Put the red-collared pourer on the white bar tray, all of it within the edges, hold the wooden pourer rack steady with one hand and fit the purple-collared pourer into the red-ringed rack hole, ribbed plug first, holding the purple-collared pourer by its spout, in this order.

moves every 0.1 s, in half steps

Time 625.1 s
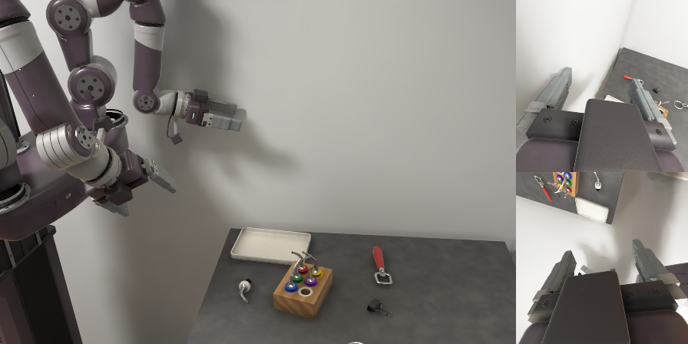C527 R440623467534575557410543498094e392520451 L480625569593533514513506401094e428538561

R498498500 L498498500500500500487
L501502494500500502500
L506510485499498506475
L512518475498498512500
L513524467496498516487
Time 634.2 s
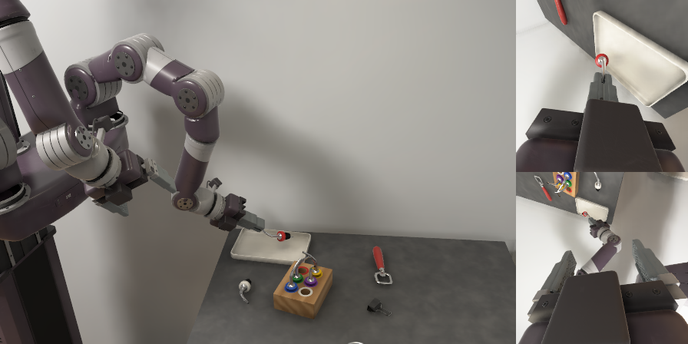C527 R440623467534575557409542498094e391520451 L491693544578559522437570534004e461592524

L495510505
L493520507
L495524505
L495522503
L498518502
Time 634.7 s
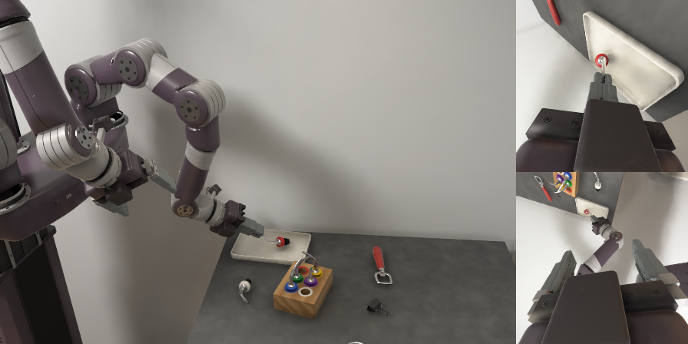C527 R440623467534575557409542498094e391520451 L490699545578559522437570534004e461598524

L498514500
L498508500
L498502502500500500524
hold
hold
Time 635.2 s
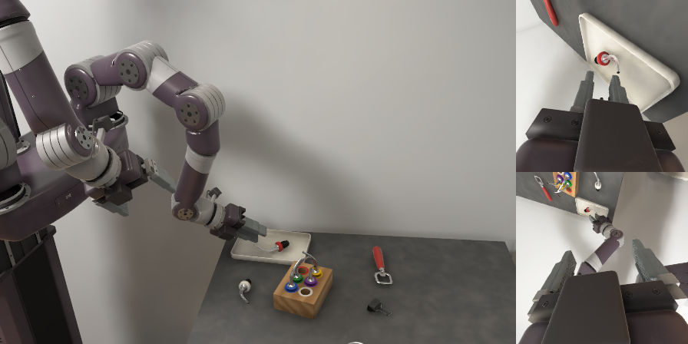C527 R440623466534575557409542498094e391520451 L490701545578559522437570534028e460600525

hold
L498498500
hold
hold
hold
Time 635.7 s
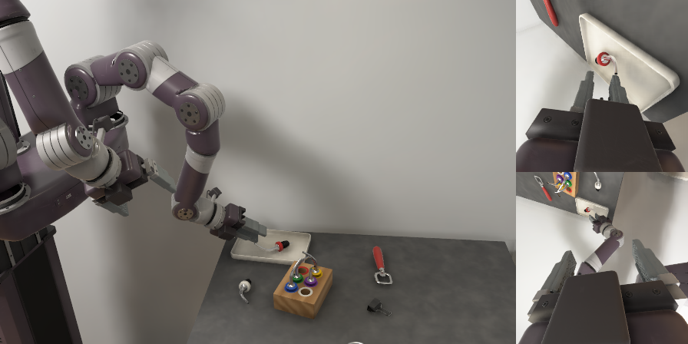C527 R440623466534575557409542498094e391520451 L490701545578559522437570534028e460600524

hold
hold
R515518506497492494472 L486488498
R537538511492482487500 L473476492
R559556514487468476500 L474462484495500503500
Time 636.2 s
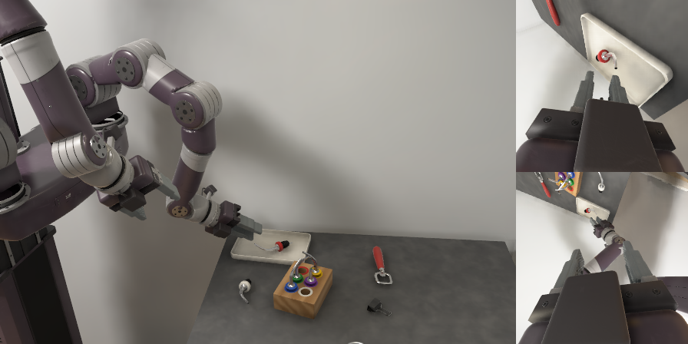C527 R446629468533575558413548487066e397523449 L486698543578559521437570533028e459598522

R572570518483456465500 L484450473489498509500
R578576521478446457500 L507444452479496517500
R576572521474442452500 L530440431468494526486
R572568520473440450500 L548446420461490533500
R568564520473440450500 L556456417458488541500
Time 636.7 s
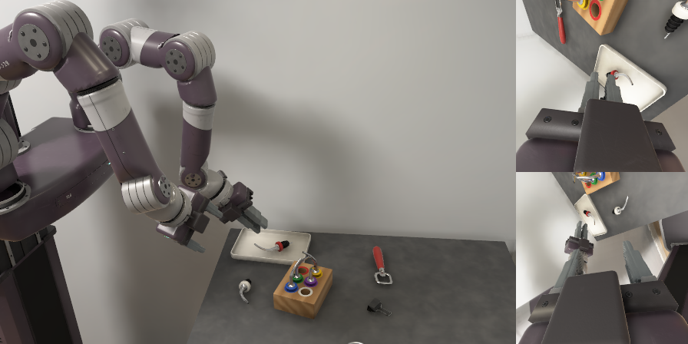C527 R467649474532574559459567438066e419542448 L493683527561579507421560511014e457571521

R566560517475440450500 L563464414455486544500
R566560517475440450500 L567468414457484548500
R566560517475440448500 L569472413461484549500
R564562517475440448500 L571478413465484548500
R566564517475440448500 L567492412470486542500
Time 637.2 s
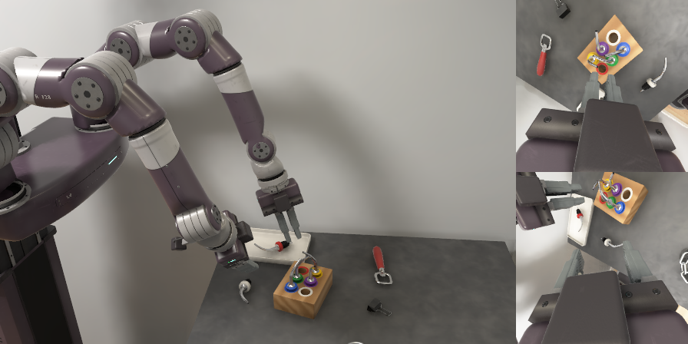C527 R484664478531573561525555421066e432562450 L509677506527595485404525484014e462561528

R568566518475440448500 L562502416477490535500
R570572518475440448500 L541516441485492524500
R570578522477442450500 L519522468490496513500
R565580523480450455500 L506514487493498505500
R557580522483460461500
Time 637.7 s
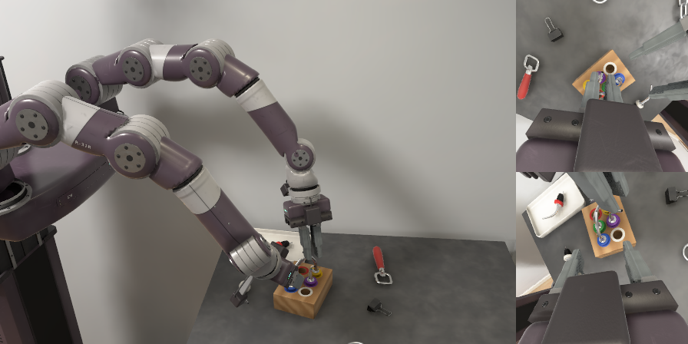C527 R503685484529572563581516444066e441591454 L519681493509596475403503476014e467577527

R536564517488474472500 L498498500
R517542510492486483500
R505520505495494491500
hold
hold
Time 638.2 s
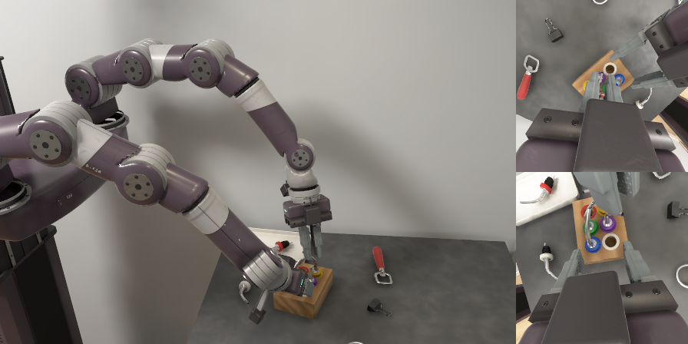C527 R509695487530572562590500456066e442605456 L519681492509596474403503476014e467577527

hold
R498498500
hold
R496496499 L498498498
hold
L498496500
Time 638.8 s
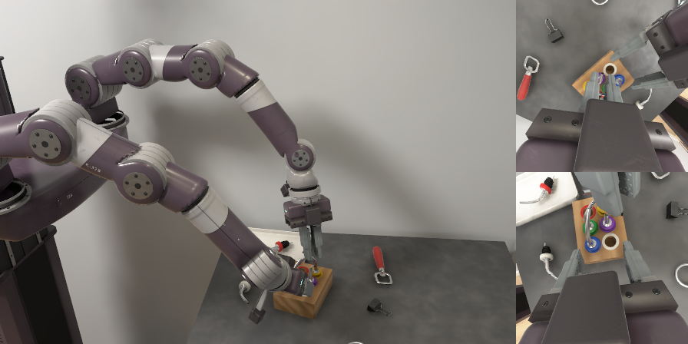C527 R509695486531572562590500456066e442605456 L519681492509596474403503476014e467577527

hold
hold
R501506506 L498512502500498500500
R502512512 L500526502500494502500
R502514512500498498500 L500530498
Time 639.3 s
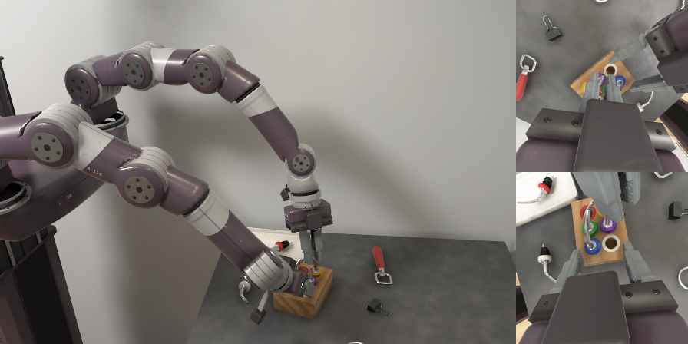C527 R509697488530572562590500456066e442607457 L520685492509596474403502474014e468580526

R503514510 L501528494
R501512506 L499524494
R497510504500500500500 L499520494
R498508502 L498512498
R498508502 L498502500
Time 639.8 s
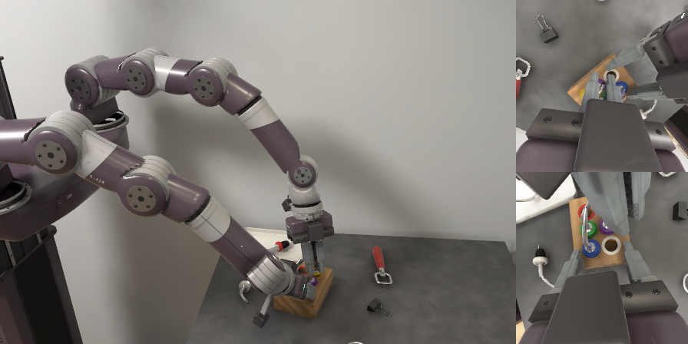C527 R510700489530572563590500457066e442612458 L520690491509596474403502474014e468586525

hold
L498500500500500500486
L500498500
hold
hold
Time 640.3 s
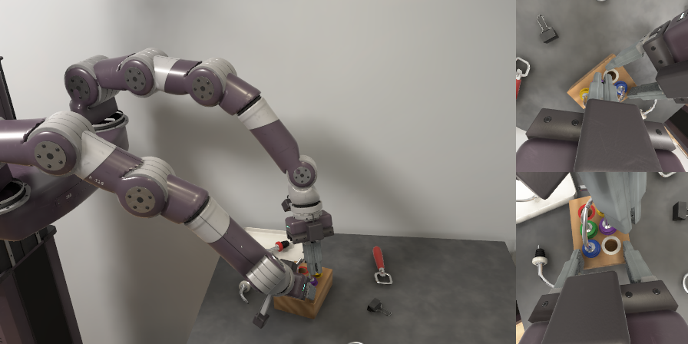C527 R510700489531572563590500457066e441612458 L520690491509596474404502474004e468587525

hold
hold
L500486502
L498472502
L498466502
L500464500
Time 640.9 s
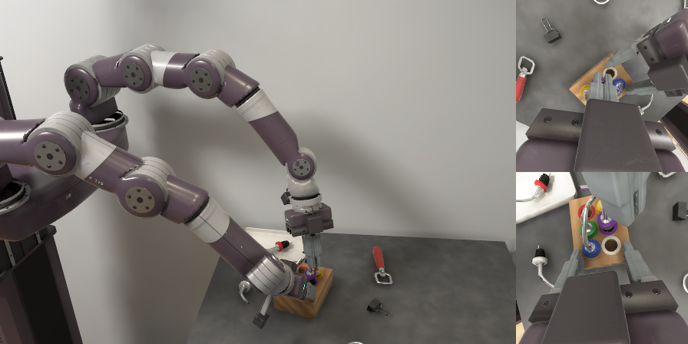C527 R510700489531572563590500457066e441612458 L520686491509596474404502474004e468582526

L500462500
L498466500
L498480500
L500492500
hold
hold
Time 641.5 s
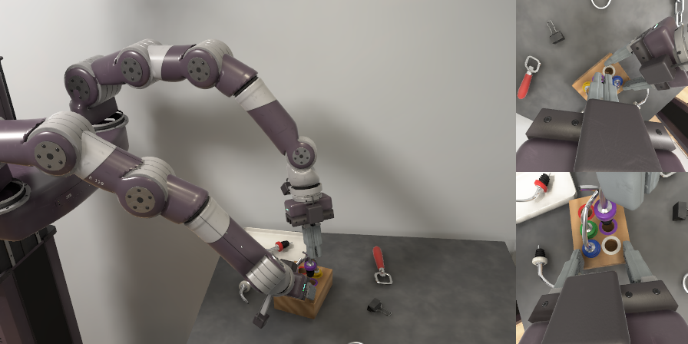C527 R510700489531572563590500457066e441612458 L520679491509596474404502474004e467577526

L513484494502490502500
L530468486503478505500
L547454484505462507500
L554444489505444507500
L548438519507430507500
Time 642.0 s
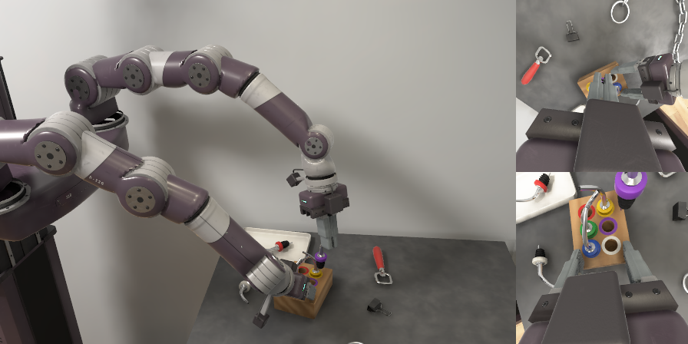C527 R510700489531572563590500457066e441612458 L529670488511598481415499447004e467580524

L533436551509420507500
L515440569507416505500
L496450574508414503500
L469468566508414501500
L448492555506416497500
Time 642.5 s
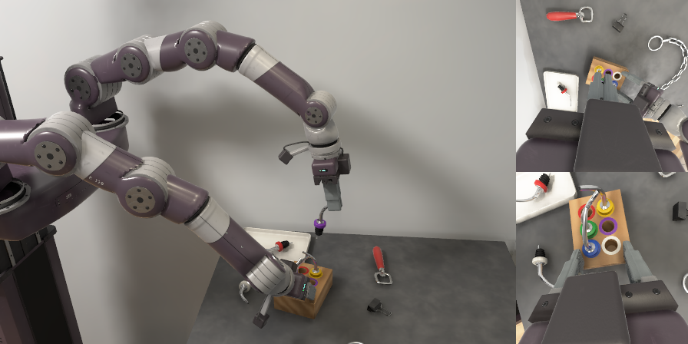C527 R510700489530572563590500457066e441612458 L531656505516599498478501402004e465566528

L446528541507416495500
L455560532505418493500
L466572524503428490500
L475568517501440490500
L482558510501456492500
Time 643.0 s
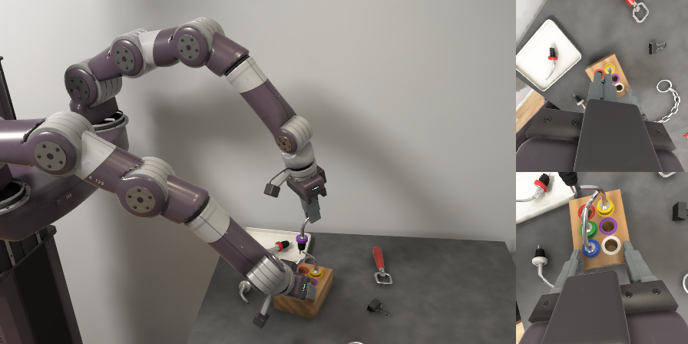C527 R510700489530572563590500457066e441612458 L522668513519597513543504410004e463566525

L489546507501470494500
L493530505501482496500
L496518501501492496500
L496508499500496498500
hold
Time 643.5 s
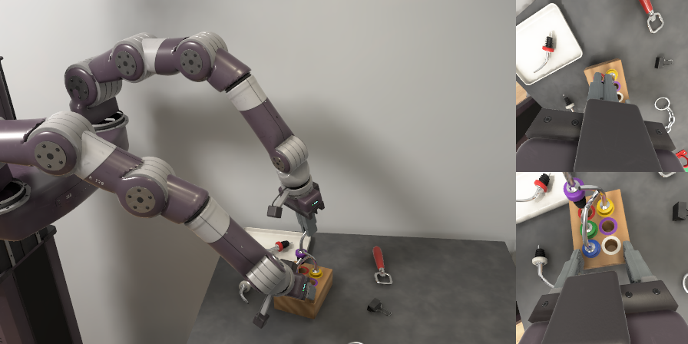C527 R510700489531572563590500457066e441612458 L520678514521596519561502421004e464572524

hold
L500500502
L500502502
L500510502
L500520502
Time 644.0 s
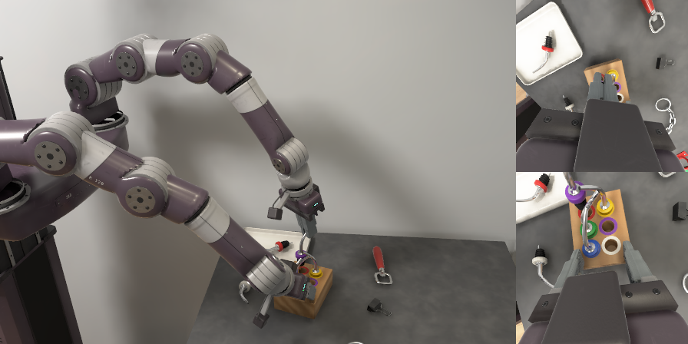C527 R510700489531572563590500457066e441612458 L520679514520596519561502421004e464573524

L500524502
L500524502
L498524502
L498520500
L498520500
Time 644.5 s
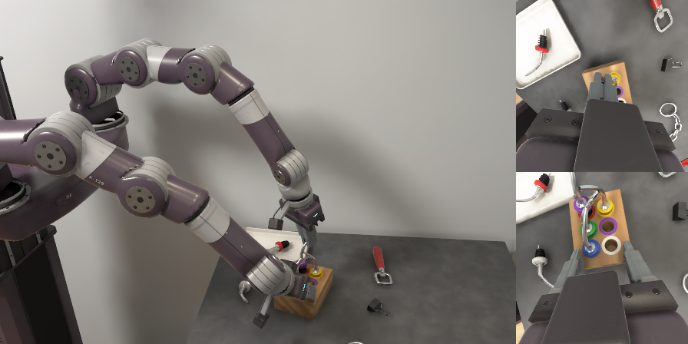C527 R510700489531572563590500457066e441612458 L520687514520596519561502421004e466579523

L498520500
L498520500
L498518500
hold
hold
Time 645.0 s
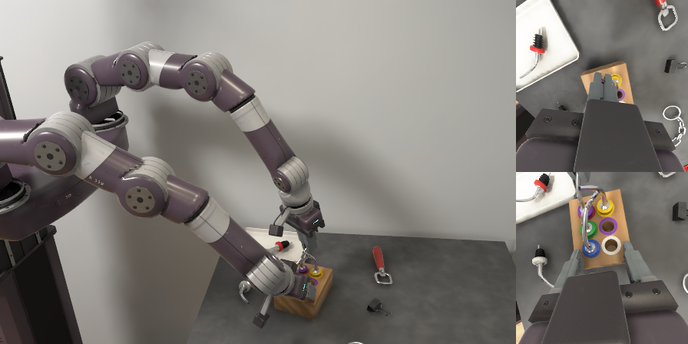C527 R510700489531572563590499457066e441612458 L520690514520596519561502421004e466583523

L498504500500500500510
L498504500500500500508
L500498500
L496482499
R496504501 L490468497
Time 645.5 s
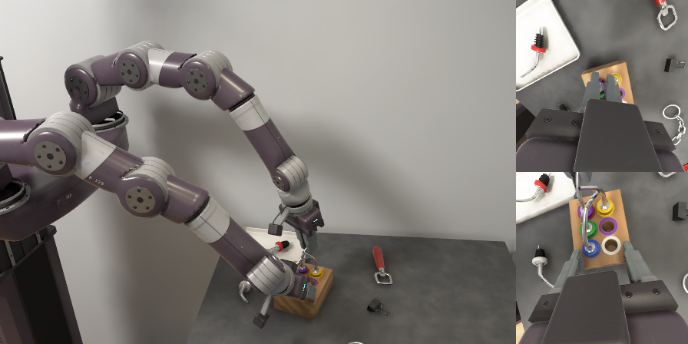C527 R510700489531572563590500457066e441612458 L519689514521596519561502421012e466582523

R496496501 L489460492
R494484499 L491456493
R495466495 L487450492
R491456491 L483442492500500500540
R488446488 L481436489500500500540
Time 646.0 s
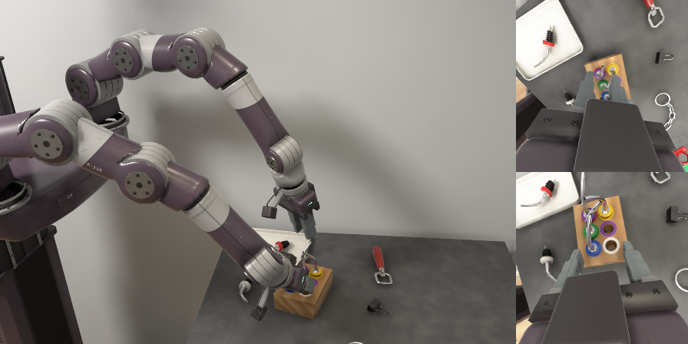C527 R510694488531572562590500456066e442605457 L517677512521596518561502421027e462569522

R488438484 L483434490500500502533
R490432482e504430486 L487450492e492476501
R490432482 L493470495e490484499
R492446487 L496484497e496494499
R493464493 Le500500498
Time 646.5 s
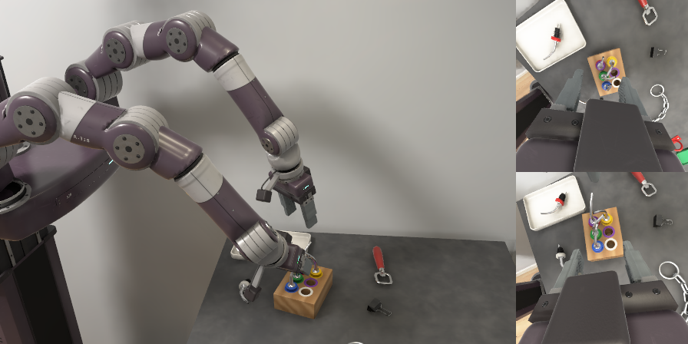C527 R507678484531572562590499456066e442587455 L515666510520596518561502421060e459561522

hold
R498494500
hold
hold
hold
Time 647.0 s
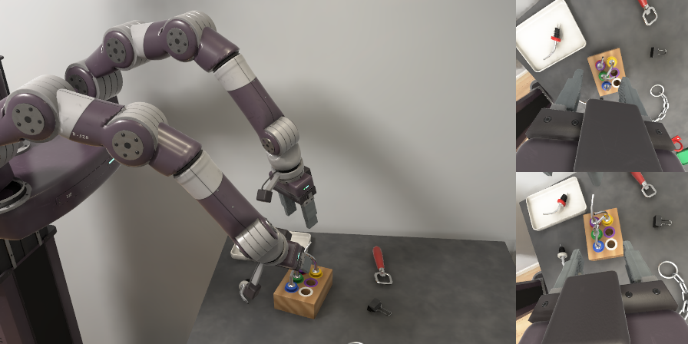C527 R507676483530572562590500456066e441585454 L515666510520596518561502421060e459561522

hold
hold
hold
hold
hold
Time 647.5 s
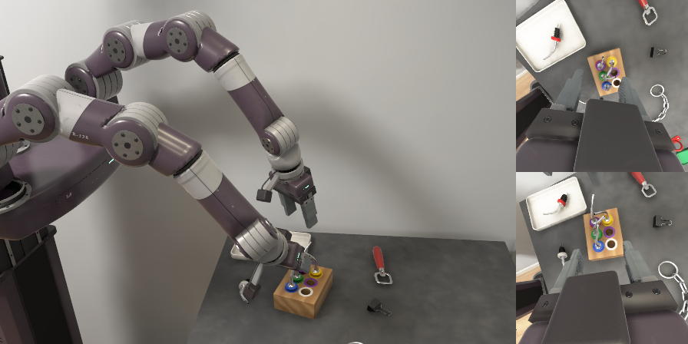C527 R507676483530572562590500457066e441585454 L515666510520596518561502421060e459561522

done
